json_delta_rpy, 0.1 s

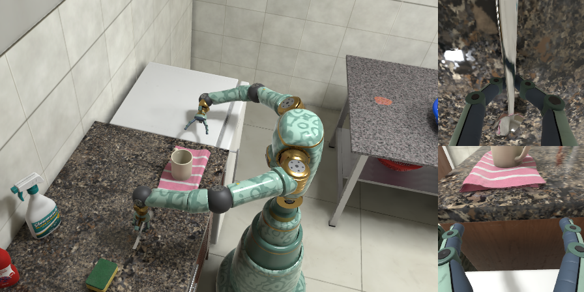R 424 -239 18, 9 96 -25, 100 -9 0, 83, tips 0 -49 96, 0 49 97. L 524 319 32, 6 9 -99, 100 -9 5, 0, tips 0 5 96, 0 -1 97. Camera 244 1112 1272, 4 -71 -70, -99 -13 8

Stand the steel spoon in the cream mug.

{"left": {"position": {"x": -5.0, "y": -0.6, "z": 2.2}, "rotation": {"roll": -2.9, "pitch": 0.5, "yaw": 2.6}}}
